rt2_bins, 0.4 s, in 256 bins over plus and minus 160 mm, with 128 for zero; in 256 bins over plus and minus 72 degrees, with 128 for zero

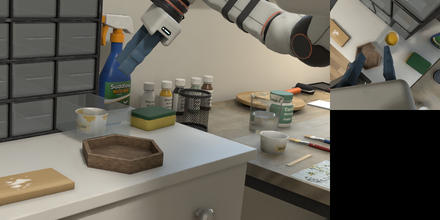R 565 -142 162, 40 44 -80, 81 -57 9, 57. Camera -197 528 321, 67 -70 -24, -70 -71 8

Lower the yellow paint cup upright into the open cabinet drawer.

0 127 127 130 128 128 128 102
